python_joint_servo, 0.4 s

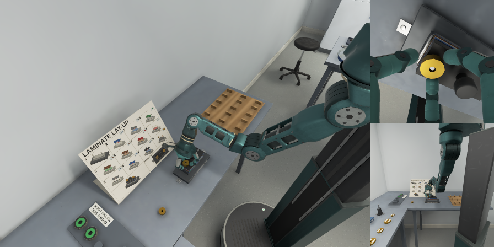R joints 31 26 79 39 -95 108, 508 -174 79, 0 0 -100, -66 -75 0, 38, tips 0 -28 152, 22 13 152, -24 14 152. Torso joints 841. Base. Camera 547 386 934, -5 -69 -72, -100 8 -1
arm.servo_j([0.539, 0.455, 1.378, 0.688, -1.655, 1.883])
arm.gripper.move(0.038)
arm.move_thumb(0.000, -0.028, 0.152)
arm.move_index(0.022, 0.013, 0.152)
arm.move_middle(-0.024, 0.014, 0.152)
torso.move(0.841)
base.move(0.000, 0.000, 0.000)

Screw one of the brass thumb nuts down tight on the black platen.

arm.servo_j([0.542, 0.452, 1.383, 0.689, -1.659, 1.882])
arm.gripper.move(0.039)
arm.move_thumb(0.000, -0.029, 0.152)
arm.move_index(0.024, 0.014, 0.152)
